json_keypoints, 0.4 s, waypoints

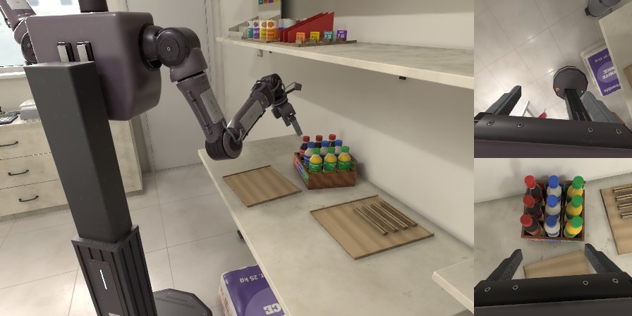R 462 -506 240, 22 -41 -88, -88 -47 0, 110. L 432 299 507, 0 0 -100, 0 -100 0, 110. Base. Camera -700 -607 647, 87 26 -42, 27 -96 -4
{"right": {"points": [435.3, -456.9, 346.5, 519.4, -475.5, 240.7, 404.9, -537.0, 240.2]}, "left": {"points": [431.7, 299.5, 626.9, 431.6, 234.4, 507.0, 431.7, 364.4, 506.9]}, "base": [0.0, 0.0, 0.000]}

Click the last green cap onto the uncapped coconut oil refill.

{"right": {"points": [502.1, -502.5, 319.3, 560.3, -544.8, 217.0, 496.2, -573.7, 216.7]}, "left": {"points": [433.1, 298.4, 626.7, 432.8, 233.4, 506.7, 432.9, 363.4, 506.7]}}
